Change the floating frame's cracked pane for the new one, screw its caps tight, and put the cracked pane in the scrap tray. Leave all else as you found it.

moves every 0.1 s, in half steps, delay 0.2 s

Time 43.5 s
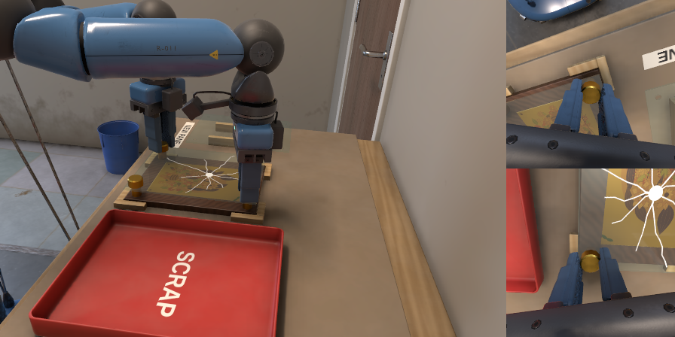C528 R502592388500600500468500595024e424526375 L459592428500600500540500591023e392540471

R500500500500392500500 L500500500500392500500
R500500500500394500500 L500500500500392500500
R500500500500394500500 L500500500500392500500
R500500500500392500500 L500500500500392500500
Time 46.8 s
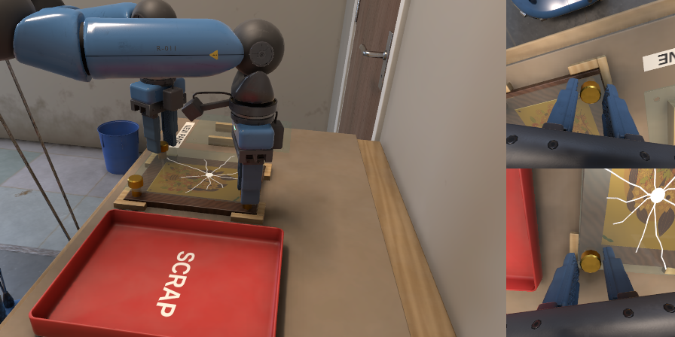C528 R502592388500600500505500600032e424526375 L460592428500600500571500570032e392540471

R498500500500608500500 L500500500500608500500
R500500500500608500500 L500498500500608500500
R500498500500608500500 L498498500500608500500
R500498500500608500500 L500500500500608500500
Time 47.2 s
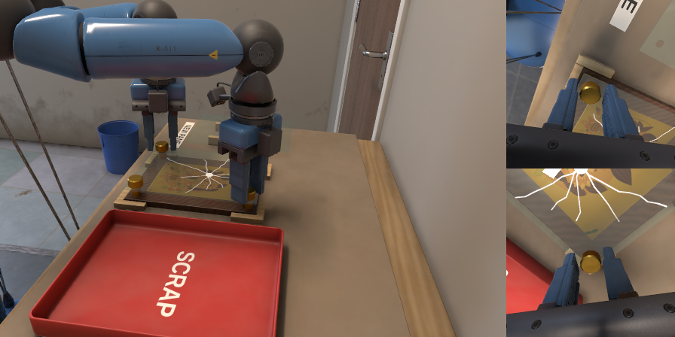C528 R502593388500600500578500563032e424526375 L459592428500600500600500494032e392540471

R500500500500608500500 L500500500500608500500
R500500500500608500500 L500500500500608498500
R500500498500608500500 L500500500500608498500
R500498500500608500500 L498500500500608500500
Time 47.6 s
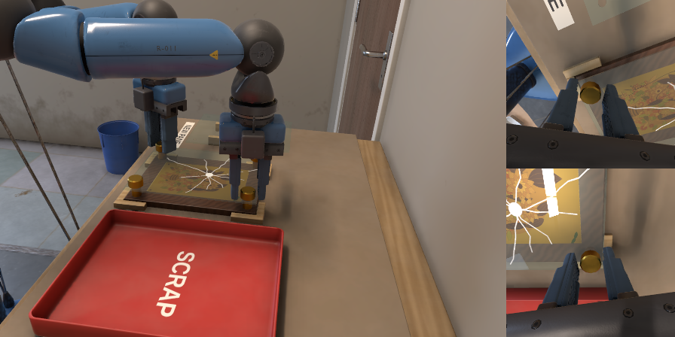C528 R502592388500600500599500485032e424526375 L460592428500600500563500422032e392540471

R498498500500600500483 L500498500500602500483
R500500500500568500500 L500498500500570500500
R500500500500534500500 L500500500500534500500
R500500500500514498500 L500500500500512500500
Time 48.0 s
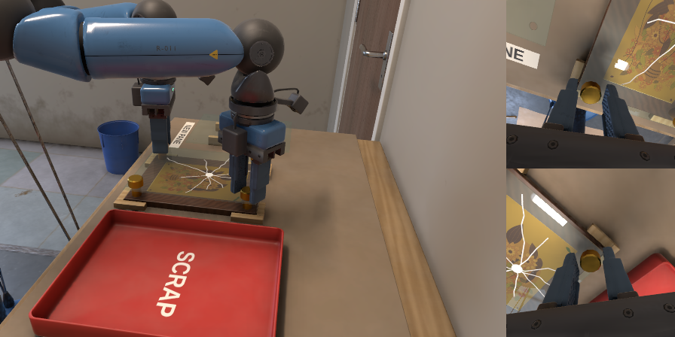C528 R502592388500600500566500425027e424526374 L459592428500600500497500400027e392540471

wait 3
L500500500500500500490
hold
hold
R500498500500472500500 L500500500500472500500
R500498500500442500500 L500500500500442500500
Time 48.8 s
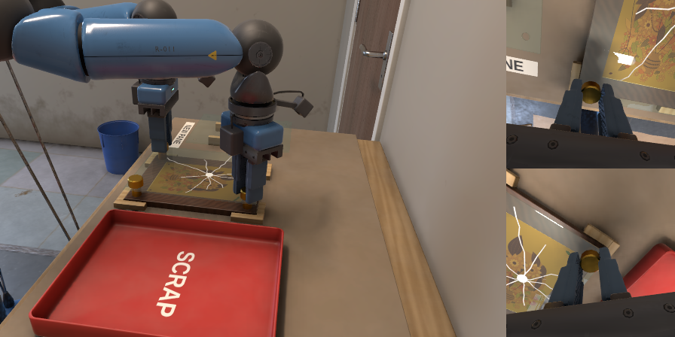C528 R502592388500600500561500421023e423526374 L459592428500600500491500400023e392540471

R500498500500418500500 L500500500500418500500
R500498500500400500500 L500500500500402500500
R500498500500394500500 L500500500500394500500
R500498500500392500500 L500500500500392500500
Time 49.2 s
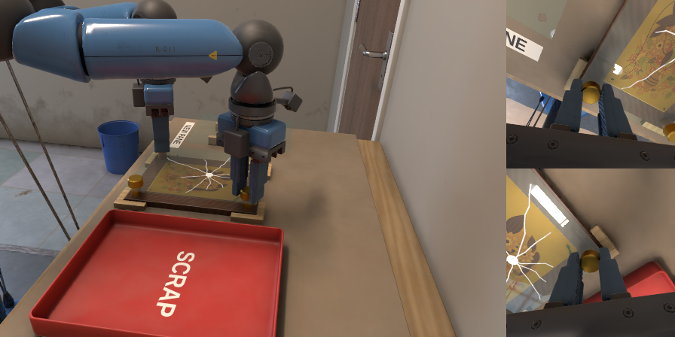C528 R502592388500600500591500459023e424526374 L459592428500600500540500408023e392540471

R500498500500392500500 L500500500500392500500
R500498500500392500500 L500500500500392500500
R498498500500392498500 L500500500500392500500
R498498500500392498500 L500500500500392500500
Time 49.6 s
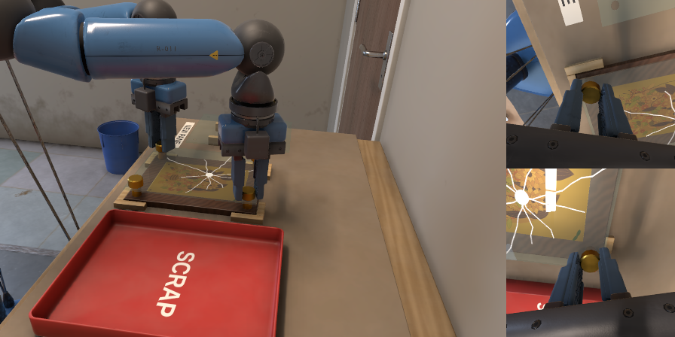C528 R502592388500600500592500540023e424526374 L459592428500600500594500467023e392540471

R498498500500392500500 L500500500500392500500
R498498500500392500500 L500500500500390500500
R498498500500392500500 L500500500500392500500
R498498500500392500500 L500500500500392500500
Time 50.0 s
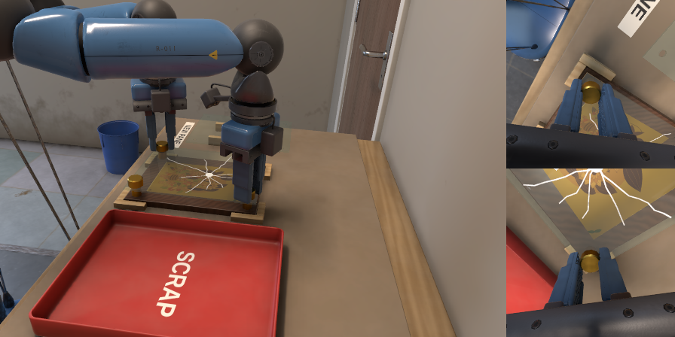C528 R502592388500600500532500595023e423526374 L459592428500600500588500548023e392540471

R498498500500392500500 L500500500500392500500
R498498500500390500500 L500500500500392500500
R500498500500392500500 L500500500500392500500
R500498500500392500500 L500500500500392500500
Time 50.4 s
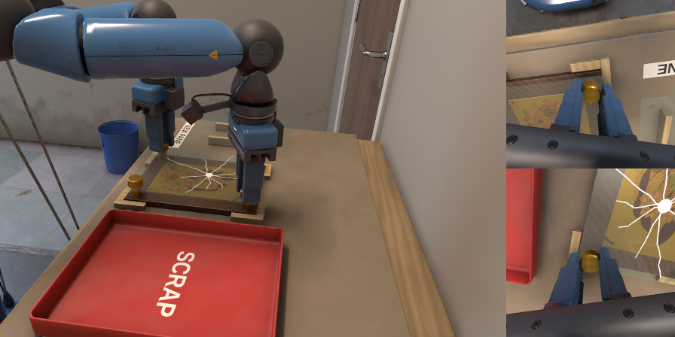C528 R502592388500600500451500587023e423526374 L459592428500600500524500597023e392540471

R500498500500392500500 L500500500500392500500
R500498498500392500500 L500500500500392500500
R500498498500392500500 L500500500500392500500
R500498500500392500500 L500500500500390500500
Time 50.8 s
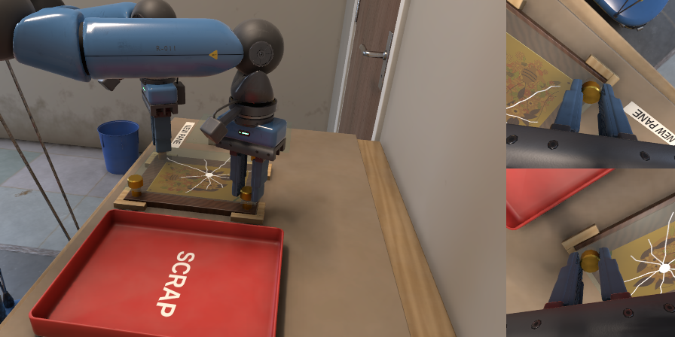C528 R502592388500600500403500523023e424526375 L459592428500600500444500583023e392540471

R500498500500392500500 L500500500500390500500
R500498500500392500500 L500500500500392500500
R500498500500390500500 L500500500500392500500
R500498500500398500510 L500500500500398500510
